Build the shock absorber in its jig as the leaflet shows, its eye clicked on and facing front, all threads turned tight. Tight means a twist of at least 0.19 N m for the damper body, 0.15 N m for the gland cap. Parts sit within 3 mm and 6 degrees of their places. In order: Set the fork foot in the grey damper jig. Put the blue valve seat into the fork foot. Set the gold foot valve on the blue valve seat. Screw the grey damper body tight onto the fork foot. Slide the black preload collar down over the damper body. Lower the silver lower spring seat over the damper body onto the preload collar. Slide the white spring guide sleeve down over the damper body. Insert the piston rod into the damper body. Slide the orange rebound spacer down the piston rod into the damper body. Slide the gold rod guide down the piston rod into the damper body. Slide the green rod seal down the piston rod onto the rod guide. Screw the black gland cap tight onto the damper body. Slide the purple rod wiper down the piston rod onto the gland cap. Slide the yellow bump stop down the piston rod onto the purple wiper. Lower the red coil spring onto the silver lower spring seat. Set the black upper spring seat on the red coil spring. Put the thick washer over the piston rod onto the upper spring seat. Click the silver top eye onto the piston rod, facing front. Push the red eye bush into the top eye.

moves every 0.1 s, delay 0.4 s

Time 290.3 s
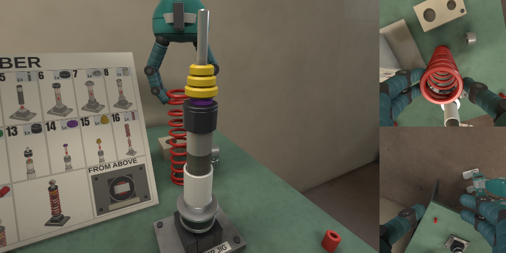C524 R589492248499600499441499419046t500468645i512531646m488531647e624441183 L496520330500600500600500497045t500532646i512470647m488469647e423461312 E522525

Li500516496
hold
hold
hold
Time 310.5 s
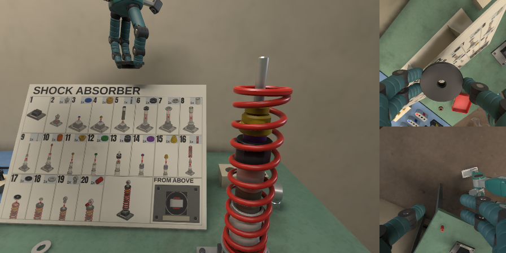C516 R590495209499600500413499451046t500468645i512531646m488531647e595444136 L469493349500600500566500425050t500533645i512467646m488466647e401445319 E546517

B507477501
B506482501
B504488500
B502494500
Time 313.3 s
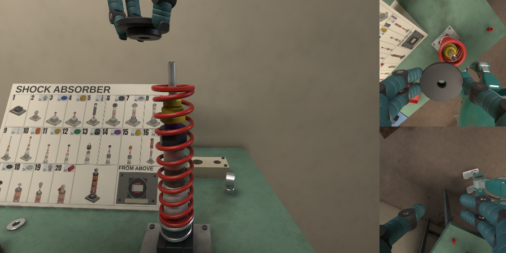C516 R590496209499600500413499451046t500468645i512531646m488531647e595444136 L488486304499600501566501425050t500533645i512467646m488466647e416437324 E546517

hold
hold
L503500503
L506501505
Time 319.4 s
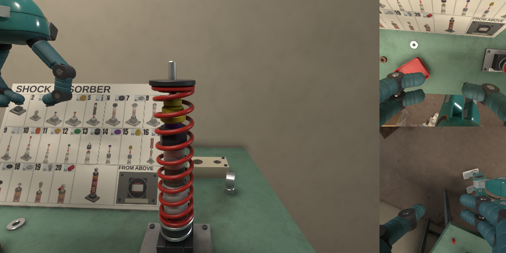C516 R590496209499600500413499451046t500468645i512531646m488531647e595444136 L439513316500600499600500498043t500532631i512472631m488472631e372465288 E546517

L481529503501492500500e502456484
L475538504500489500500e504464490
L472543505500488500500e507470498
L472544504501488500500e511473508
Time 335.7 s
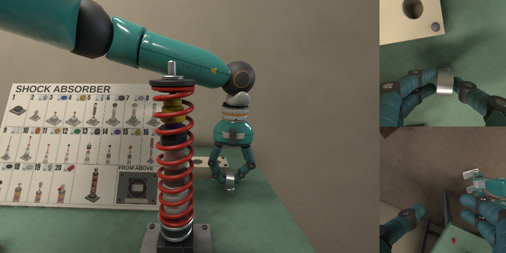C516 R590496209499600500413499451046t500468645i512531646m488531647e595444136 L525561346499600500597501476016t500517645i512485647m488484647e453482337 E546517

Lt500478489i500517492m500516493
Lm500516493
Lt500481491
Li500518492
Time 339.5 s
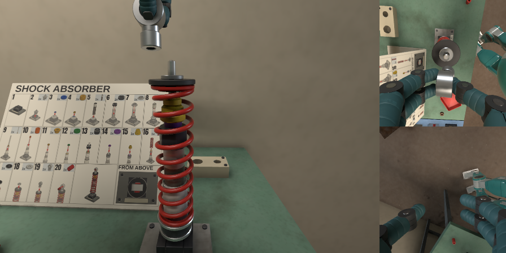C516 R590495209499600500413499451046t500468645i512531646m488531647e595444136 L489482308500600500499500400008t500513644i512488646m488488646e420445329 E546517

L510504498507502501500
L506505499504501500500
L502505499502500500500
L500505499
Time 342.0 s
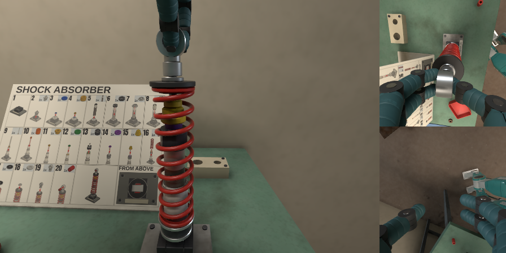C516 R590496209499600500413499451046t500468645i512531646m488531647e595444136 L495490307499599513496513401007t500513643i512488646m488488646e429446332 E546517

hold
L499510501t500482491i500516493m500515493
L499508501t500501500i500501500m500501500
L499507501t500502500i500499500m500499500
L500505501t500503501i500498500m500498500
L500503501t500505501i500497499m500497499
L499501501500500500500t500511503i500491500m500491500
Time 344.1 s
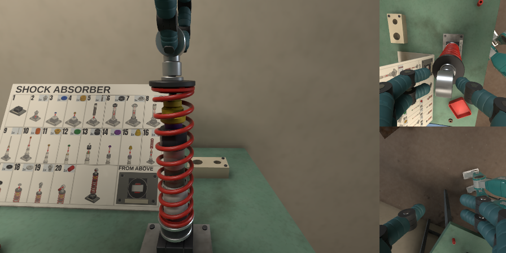C516 R590496209499600500413499451046t500468645i512531646m488531647e595444136 L495489307499599513496513401033t500526645i512476646m488476646e429446332 E546517

R493507510500497500500t500505500i500496500 L500488500
R486513520500495500500i500496500m500495500 L500478501
R480519529500492500500t500504499i500497500m500497500 L500469502
R475523535500490500500t500514496i500489498m500489498 L496463505e499488496
R473525537500490500500t500504499i500497499m500497499 L490465510e490485492
R472525538500490500500t500497501i500501500m500501500 L482482516e476491490
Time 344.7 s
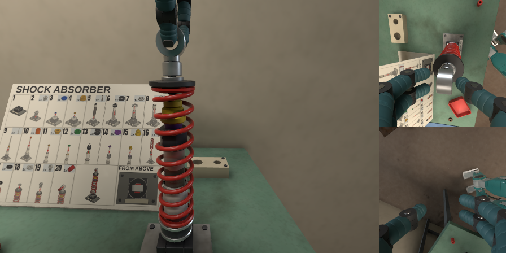C516 R588497211499600500414499449041t500471645i512529646m488528646e596444138 L495487307499599513496513401033t500526645i512476646m488476646e429446331 E546517

R472524539501489500500i500504501m500505501 L478500520e469501491
R472526539501489500500 L482509517e475506494
R472526538501490500500 L490508510e485504496
R473525538501490500500i500501501 L496503504
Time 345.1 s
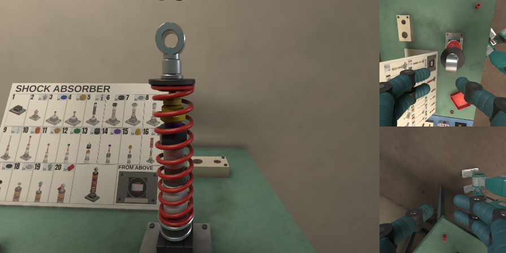C516 R578506226499600499422499438024t500480643i512521645m488521645e603445156 L493472309499599513496513401033t500526645i512476646m488476646e428440329 E546517

R473526537500490500500e493513553 L499502501
R473525538501489500500e488513552
R473525539501489500500
R473526538500490500500
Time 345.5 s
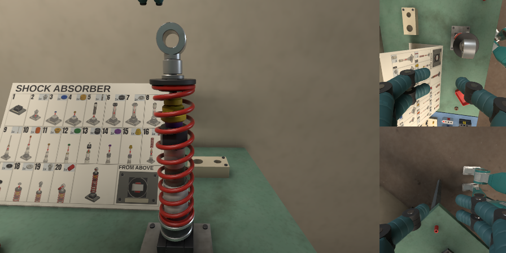C517 R566517243500600500433500426035t500473645i512525646m488525646e606450180 L486473316499599513496513401033t500526645i512476646m488476646e418441326 E546517

R473525538501490500500
R473525538501489500500
R473526537501489500500
R477527532501491500500
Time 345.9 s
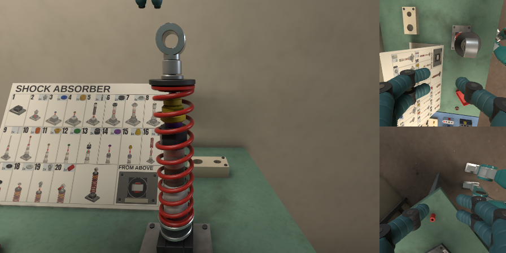C516 R554528259500600499445499416035t500473645i512526647m488525646e601457204 L485474317499599513496513401033t500526645i512476646m488476646e417441326 E546517

R482528524501493500500
R490523514
R497517505
R500508501
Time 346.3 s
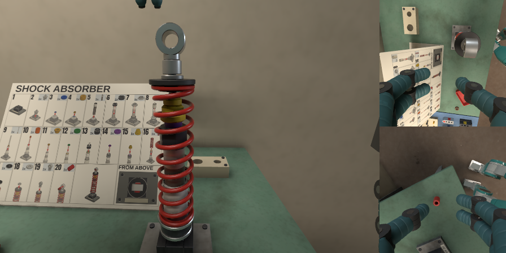C516 R542539276500600499459499409035t500473645i512526647m488525646e591466223 L485474316499599513496513401033t500526645i512476646m488476646e417441326 E546517

R500502499500500500500
hold
R500500500
R500501500t500504500i500495499m500497500
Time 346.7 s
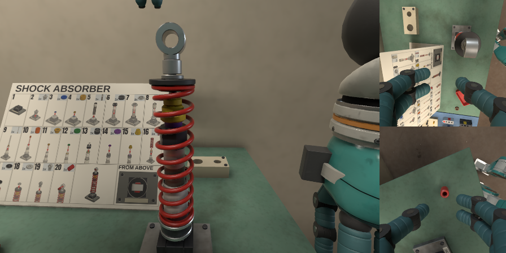C517 R537549283500600500465500406035t500473645i512526647m488525646e585473229 L485474316499599513496513401033t500526645i512476646m488476646e417441326 E546517

R500504500m500496500
R500507500t500504500i500496500
R500514499t500508498i500494499m500494499
R500520499t500501500i500499500m500499500
R500523499t500508498i500494499m500494499
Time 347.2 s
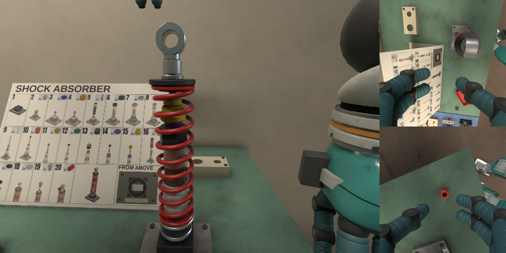C516 R537550283500600500465500406034t500474645i512525647m488525646e585473229 L485474316499599513496513401033t500526645i512476646m488476646e417441326 E546517

R500522499500499499500t500497501i500502501m500501501
R500517499
R500510500
hold
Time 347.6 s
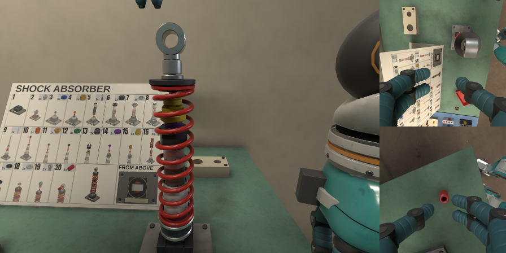C516 R537556283500600500465500406022t500481644i512519646m488520646e585477230 L485474316499599513496513401033t500526645i512476646m488476646e417441326 E546517

R500501500
hold
hold
Rt500504500i500494500m500495500
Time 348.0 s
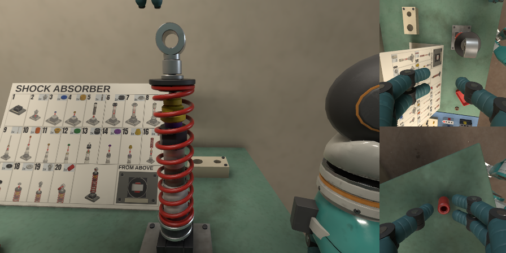C516 R537563283500600500466500406025t500479645i512520647m488520647e584481230 L485474316499599513496513401033t500526645i512476646m488476646e417441326 E546517

hold
Rt500504500i500494500m500495500
Rt500504501i500494500m500495500
Rt500504500i500494500m500495500
Rt500505500i500494500m500495500
Rt500506500i500494500m500495500
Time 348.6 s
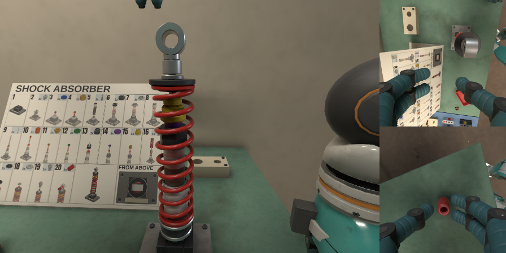C516 R537564283501600500466500406020t500481645i512517647m488518647e584481230 L485474316499599513496513401033t500526645i512476646m488476646e417441326 E546517

Rt500501500i500498500m500499500
Rt500504498i500497498m500497498
Rt500507496i500494497m500494497
Rt500509496i500493497m500493497
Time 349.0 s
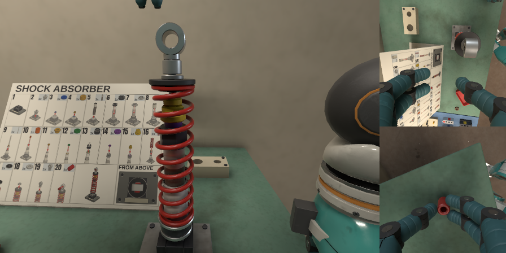C516 R537564283501600500466500406010t500485646i512511647m488513647e584481230 L485474316499599513496513401033t500526645i512476646m488476646e417441326 E546517

Ri500493497
hold
hold
R500493500t500508497
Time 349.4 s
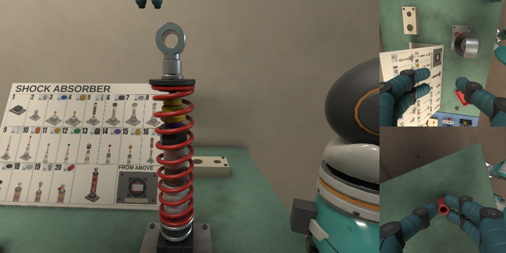C516 R537564283501600500466500406008t500486645i512510647m488511647e584481230 L485474316499599513496513401033t500526645i512476646m488476646e417441326 E546517

R500486500e502488500
R500483500
R500485500
R500491500
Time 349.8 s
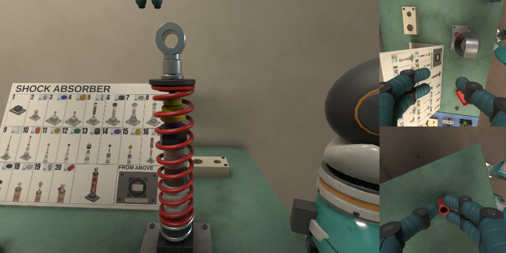C516 R537564283501600500466500406007t500486645i512509647m488511646e584481230 L485474316499599513496513401033t500526645i512476646m488476646e417441326 E546517

hold
hold
hold
hold
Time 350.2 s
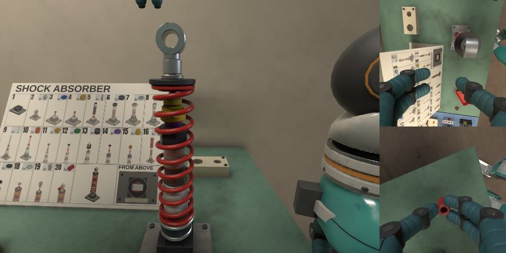C516 R537557283501600500466500406007t500486645i512509647m488511646e584476230 L485474316499599513496513401033t500526645i512476646m488476646e417441326 E546517

B499499502
B497495510
B495490520
B492485531
B490480541
B488475550
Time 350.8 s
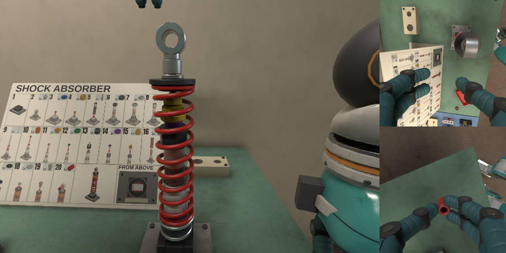C517 R537557283501600500466500406007t500486645i512509647m488511646e584476230 L485474317499599513496513401033t500526645i512476646m488476646e417441326 E546517

B486471558
B484468564
B483465569
B483463572
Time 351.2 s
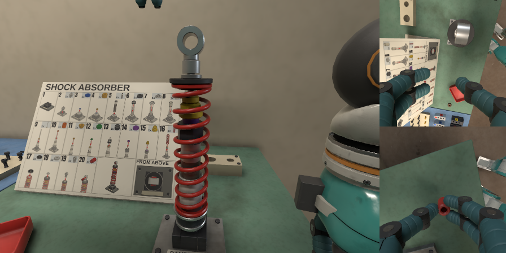C517 R537557283501600500466500406007t500486645i512509647m488511646e584476230 L485474317499599513496513401033t500526645i512476646m488476646e417441326 E546517

B483462574
B483463574
B483463574
B483464571
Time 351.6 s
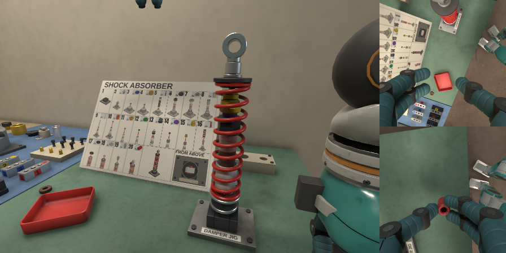C517 R537557283501600500466500406007t500486645i512509647m488511646e585476230 L485474316499599513496513401033t500526645i512476646m488476646e417441326 E546517

B484467566
B485470560
B487473554
B489478545
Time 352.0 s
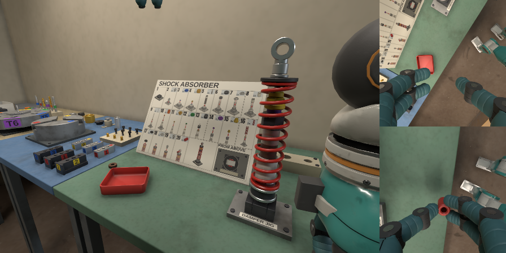C516 R537557283501600500466500406007t500486645i512509647m488511646e584476230 L485474316499599513496513401033t500526645i512476646m488476646e417441326 E546517

B491483536
B494487526
B496492515
hold
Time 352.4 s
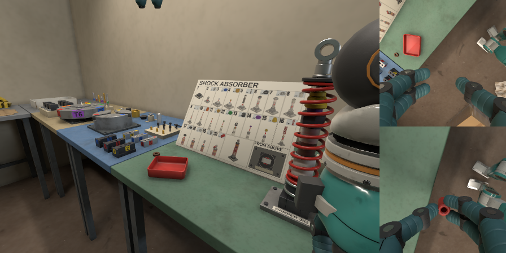C516 R537557283501600500466500406007t500486645i512509647m488511646e584476230 L485473316499599513496513401033t500526645i512476646m488476646e417441326 E546517

hold
hold
hold
hold
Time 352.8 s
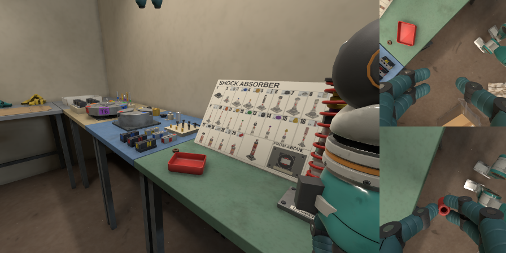C516 R537557283501600500466500406007t500486645i512509647m488511646e584476230 L485473316499599513496513401033t500526645i512476646m488476646e417441326 E546517

hold
hold
E499500
E488504
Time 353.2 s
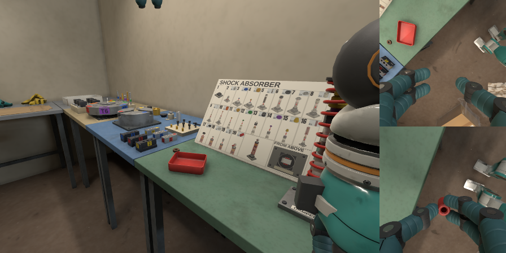C517 R537557283501600500466500406007t500486645i512509647m488511646e585476230 L485474317499599513496513401033t500526645i512476646m488476646e417441326 E546517

E463513
E437522
E424526
E433523
hold
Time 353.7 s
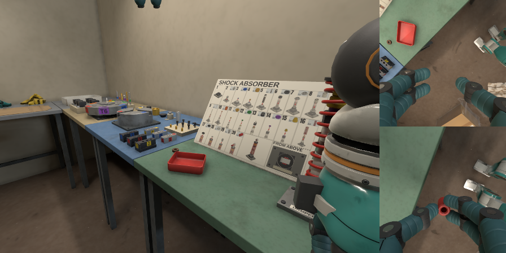C517 R537556283501600500467500406007t500486645i512509647m488511646e584476231 L484473316499599513497513401033t500526645i512476646m488476646e416441325 E545517

hold
hold
hold
hold
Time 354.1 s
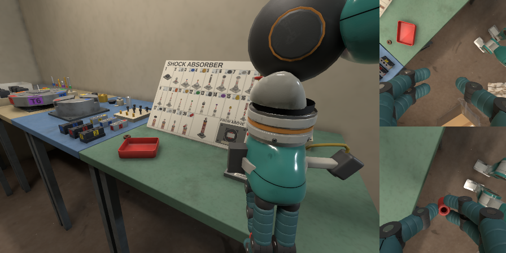C522 R519554291501600500494500400007t500486645i512509647m488511646e580474254 L460471309495599512524513404033t500526645i512476646m488476646e392439298 E529523

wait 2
R500495503503499498500
R500489506506498495500
R500482510509496492500
R499478512511495489500
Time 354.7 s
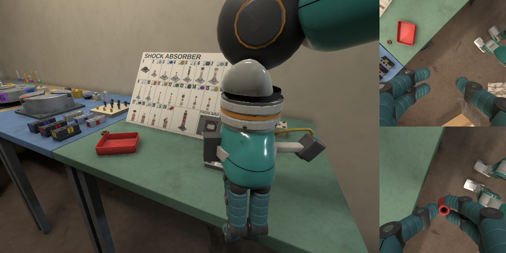C524 R515554293501600500501500400007t500486645i512509647m488511646e578473260 L454471306495599512531513406033t500526645i512476646m488476646e387438291 E525524

R499476514512495488500
R500476514513495488500
R500476514513495488500
R500476514513495488500
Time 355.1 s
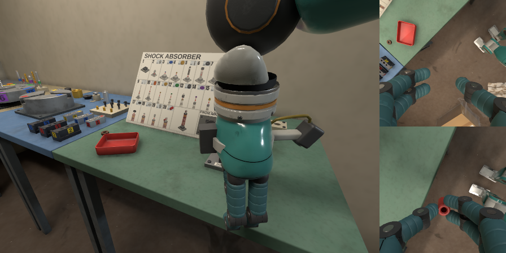C524 R515549295507599508504508400007t500486645i512509647m488511646e575469261 L454471306495599512531513406033t500526645i512476646m488476646e387438291 E525524

R500476514513495488500
R500476514513494488500
R500476514513494488500
R500476514513495489500
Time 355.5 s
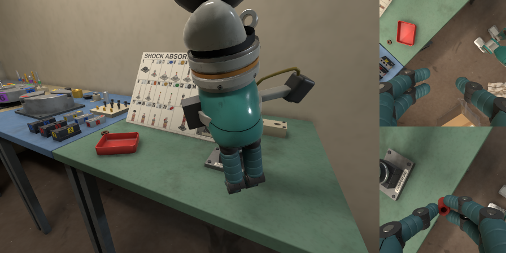C524 R516539302524593528515525404007t500486645i512509647m488511646e568459263 L454471306495599512531513406033t500526645i512476646m488476646e387438291 E525524

R500477514513495489500
R501477514513495488500
R500477514513495488500
R500476514513495488500e483484497
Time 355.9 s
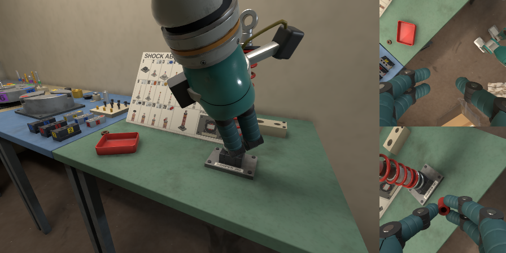C524 R516528308536580548529539413007t500486645i512509647m488511646e561451264 L454471306495599512531513406033t500526645i512476646m488476646e387438291 E525524

R501476514513495488500
R501477514513495488500
R501478514513495488500
R501477514513494489500
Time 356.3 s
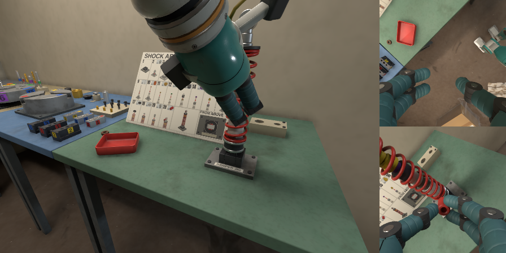C524 R516519314544564563541548422007t500486645i512509647m488511646e554445263 L454471306495599512531513406033t500526645i512476646m488476646e387438291 E525524

R501477514513494489500
R501478514513495488500
R500477515513495488500
R501478514512495489500
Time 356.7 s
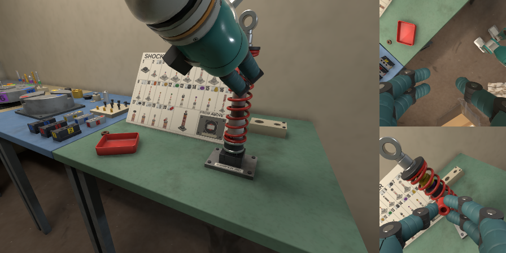C524 R517507322548539578557554438007t500486645i512509647m488511646e547440262 L454471306495599512531513406033t500526645i512476646m488476646e387438291 E525524

R501482511510496491500e488493497
R501488508507497493500e487492496
R500494504
R499497501501499499500
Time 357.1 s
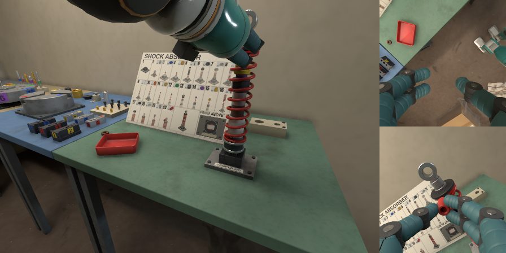C524 R517496328546514588571553454007t500486645i512509647m488511646e542437261 L454471306495599512531513406033t500526645i512476646m488476646e387438291 E525524

hold
hold
hold
hold
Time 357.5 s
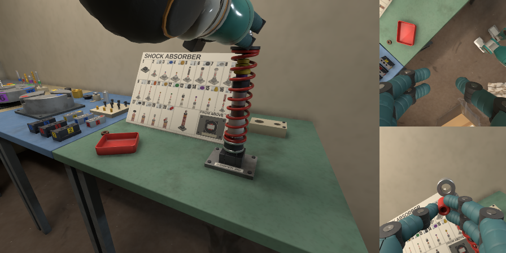C524 R518490332543500590578550463007t500486645i512509647m488511646e538434260 L454471306495599512531513406033t500526645i512476646m488476646e387438291 E525524

R504499501500501500500
R507498504
R510496506500502500500
R512495507500503500500
R510496507
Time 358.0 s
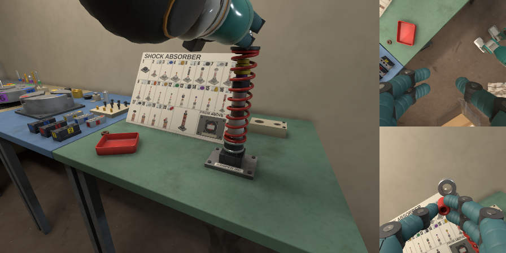C524 R518490332542500591579550463007t500486645i512509647m488511646e538434260 L454471306495599512531513406033t500526645i512476646m488476646e387438291 E525524

R506498506
R503500505
R503500506
R503500506
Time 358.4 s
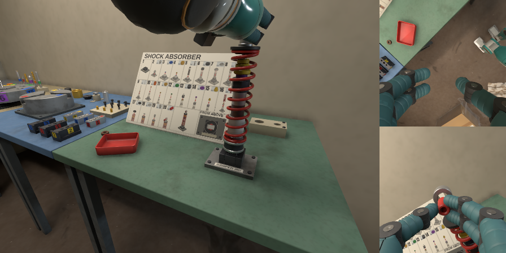C524 R522488335545500589577550461007t500486645i512509647m488511646e540433259 L454471306495599512531513406033t500526645i512476646m488476646e387438291 E525524

R503500506
R503500506
R503500505
hold
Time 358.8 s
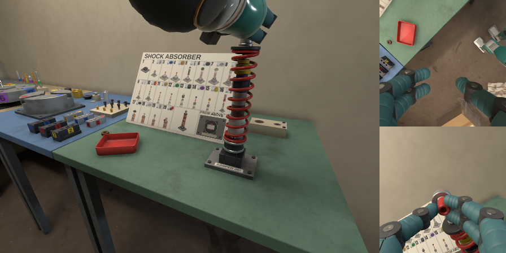C524 R523488337545500589577550461007t500486645i512509646m488511646e541434260 L454471306495599512531513406033t500526645i512476646m488476646e387438291 E525524

hold
hold
Rt500504499i500497499m500496499
Rt500499500i500499500m500499500
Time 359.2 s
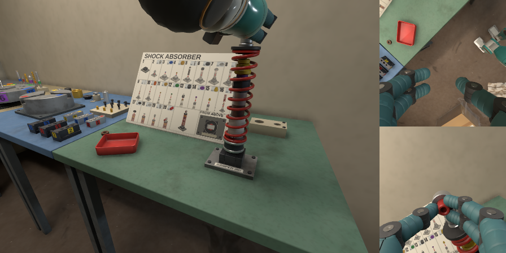C524 R525488339545500589577550461007t500486645i512509646m488511646e542434260 L454471306495599512531513406033t500526645i512476646m488476646e387438291 E525524

Rt500499500i500502500m500502500
Rt500498500i500503500m500503500
Rt500497500i500504500m500505500
Ri500504500
Rt500497500
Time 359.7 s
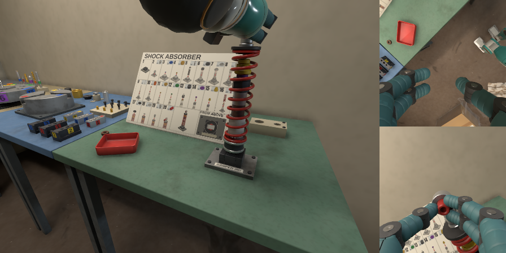C524 R525488339545500589577550461008t500485646i512510647m488511647e542434260 L454471306495599512531513406033t500526645i512476646m488476646e387438291 E525524

Rt500500499i500504500m500502500
hold
hold
Rt500500501
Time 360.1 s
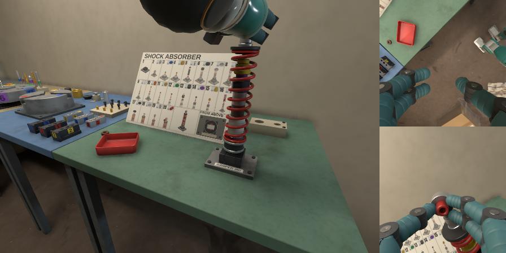C524 R525488339545500589577550461015t500482646i512513647m488515647e542434260 L454471306495599512531513406033t500526645i512476646m488476646e387438291 E525524

Ri500501500
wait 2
R499500497
R498501494
R498501492
R499502491
